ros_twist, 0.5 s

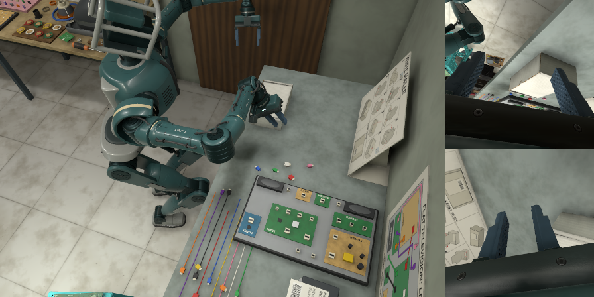R 536 -147 870, 54 -14 -83, -79 24 -56, 30. L 469 336 872, -6 -53 -85, 99 -13 0, 85. Base. Camera 334 -959 1876, -2 58 -81, 99 -7 -7

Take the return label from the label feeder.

right_twist: {linear: {x: 0.000, y: 0.000, z: 0.000}, angular: {x: 0.00, y: 0.00, z: 0.00}}
right_gripper: {position: 0.030}
left_twist: {linear: {x: 0.000, y: 0.000, z: 0.000}, angular: {x: 0.00, y: 0.00, z: 0.00}}
left_gripper: {position: 0.085}
cmd_vel: {linear: {x: -0.009, y: -0.050}, angular: {z: 0.073}}
